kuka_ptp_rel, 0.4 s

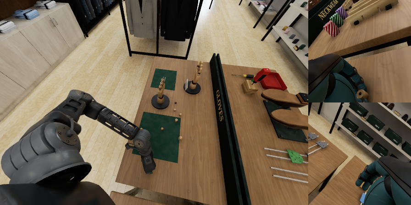R joints 36 106 -28 131 -110 78 -103, 422 -458 1123, 0 1 -100, 76 -65 0, 56, tips 15 11 124, 24 82 125, 6 82 125, -10 41 66. L joints 14 61 -65 126 68 -50 -58, 210 132 755, 1 0 -100, 30 95 0, 9, tips 15 -35 124, 24 -62 125, 6 -57 125, -10 -40 64. Torso joints 369. Base. Head 53 56. Camera 203 57 1521, 34 45 -83, 80 -60 0

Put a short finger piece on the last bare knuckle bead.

R: GRIP(55.7)
L: PTP_REL {A1 1.20, A2 2.71, A3 1.84, A4 3.50, A5 2.06, A6 -1.17, A7 2.05}
L: GRIP(0.0)
L: SET_thumb({thumb_x -0.6, thumb_y -0.8, thumb_z -0.1})
L: SET_index({index_x -0.7, index_y 4.0, index_z -1.6})
L: SET_middle({middle_x 0.2, middle_y 0.2, middle_z 0.5})
L: SET_ring({ring_x 0.0, ring_y -0.1, ring_z -3.2})
